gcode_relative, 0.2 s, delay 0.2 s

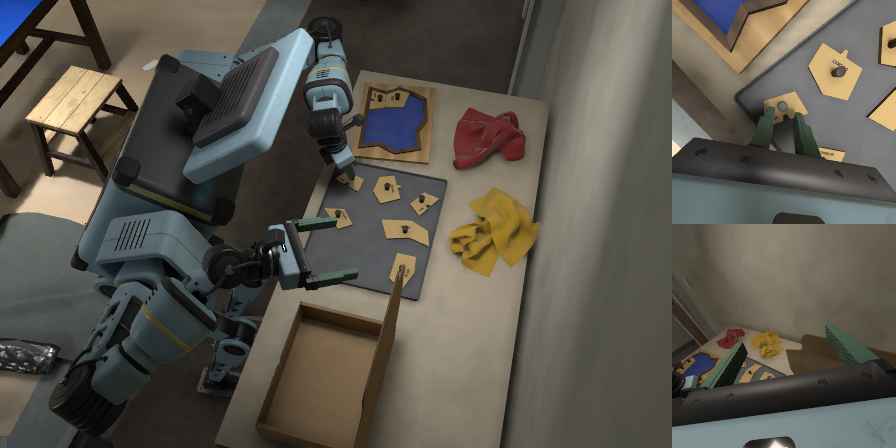R 456 -272 1210, 89 41 -21, 42 -91 4, 110. L 411 203 859, 24 15 -96, 52 -85 0, 26. Base. Camera 559 -896 2180, -10 57 -82, 99 12 -3

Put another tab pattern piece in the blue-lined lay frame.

T2 G91 G1 X4.7 Y3.8 Z-14.2 A0.0 B0.0 C0.0 S19.9
